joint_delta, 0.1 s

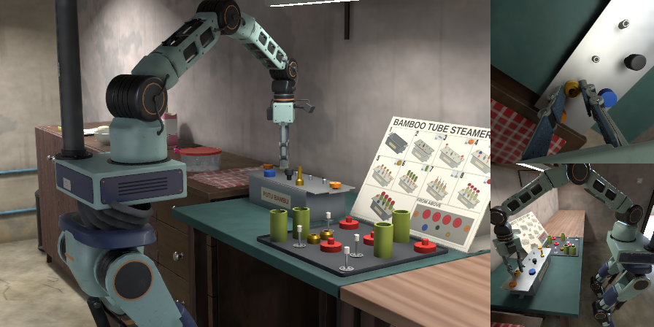R joints -21 54 1 67 -1 59 63, 614 237 906, 1 0 -100, -64 -77 0, 31. Torso joints 373. Base. Camera -650 -1540 1283, 53 83 -17, 84 -54 -1

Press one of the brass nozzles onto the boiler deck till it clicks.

R500506500498500497500486 B500500500
